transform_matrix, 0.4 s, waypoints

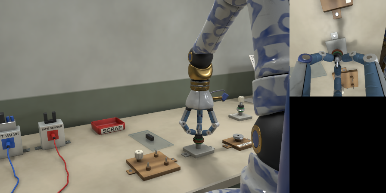R 441 -124 65, 0 0 -100, -76 65 0, 23, tips 0 -20 133, 16 10 133, -17 10 133. Base. Camera -187 387 379, 87 -44 -23, -45 -89 -3
matrix: -0.654 -0.757 0.003 0.441 -0.757 0.654 -0.004 -0.124 0.001 -0.005 -1.000 0.065; gripper: 0.023; thumb: 0.000 -0.020 0.133; index: 0.016 0.010 0.133; middle: -0.017 0.010 0.133
base: 0.000 0.000 0.000

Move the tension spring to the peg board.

matrix: -0.654 -0.757 0.004 0.441 -0.757 0.654 -0.004 -0.124 0.001 -0.005 -1.000 0.065; gripper: 0.010; thumb: 0.000 -0.012 0.133; index: 0.011 0.006 0.133; middle: -0.011 0.006 0.133
